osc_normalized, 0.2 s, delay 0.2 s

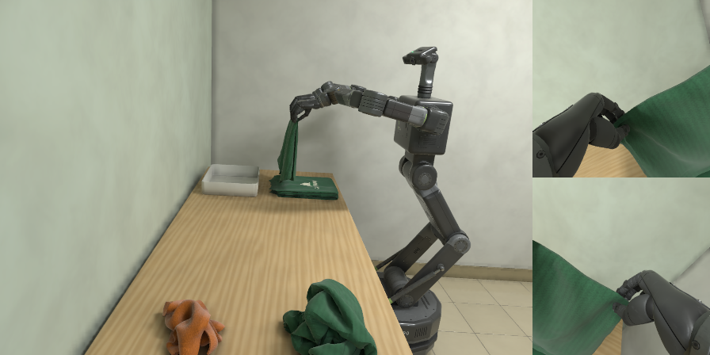R 593 -205 390, 41 10 -91, 91 -1 41, 2, tips 19 43 123, 25 59 126, 5 59 127, -13 51 122, -28 52 109. L 594 23 390, 40 -10 -91, -91 1 -41, 1, tips 19 -43 122, 23 -61 126, 3 -58 125, -13 -53 122, -28 -53 109. Base. Camera 682 1953 678, 2 -96 -29, -100 -4 5

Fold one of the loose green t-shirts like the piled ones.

[-0.072, 0.017, 0.123, -0.002, 0.006, -0.001, 1.00, 0.000, 0.000, 0.000, 0.000, 0.000, 0.000, 0.000, 0.000, 0.000, 0.000, 0.000, 0.000, 0.000, 0.000, 0.000, -0.066, 0.016, 0.124, -0.002, 0.006, 0.000, 1.00, 0.000, 0.000, 0.000, 0.000, 0.000, 0.000, 0.000, 0.000, 0.000, 0.000, 0.000, 0.000, 0.000, 0.000, 0.000, 0.000, 0.000, 0.000]
